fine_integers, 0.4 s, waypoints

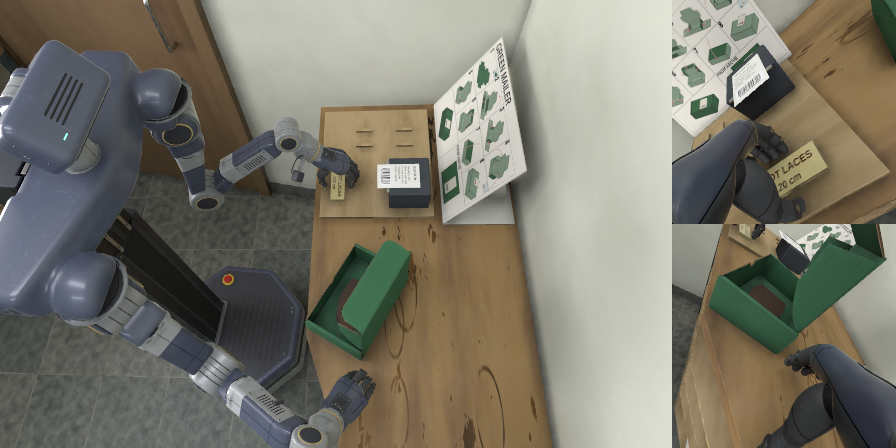R 501 -293 908, 3 5 -100, 43 90 5, 96, tips 15 -13 123, 21 106 124, 4 107 125, -13 107 121, -28 103 103. L 415 285 887, -1 -1 -100, -100 -9 1, 59, tips 15 -10 124, 21 -84 125, 4 -84 125, -12 -85 121, -28 -86 109. Base. Camera 584 -415 2022, -12 44 -89, 99 12 -8
50083,-29267,90833,6981,30477,824,9600,1453,-1260,12283,2098,10562,12424,375,10660,12530,-1267,10693,12142,-2792,10274,10315,41510,28466,88745,23067,-21159,-60,5854,1471,-1036,12415,2092,-8385,12535,409,-8396,12532,-1239,-8475,12143,-2764,-8639,10903,0,0,0

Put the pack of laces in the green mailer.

50077,-29264,90844,6979,30475,815,9575,1462,-1266,12306,2091,10556,12426,368,10681,12526,-1257,10734,12188,-2819,10478,10263,41536,28538,88802,23085,-21166,-43,5195,1473,-1373,12416,2091,-8271,12535,409,-8296,12532,-1239,-8075,12143,-2764,-8339,10903,0,2,1
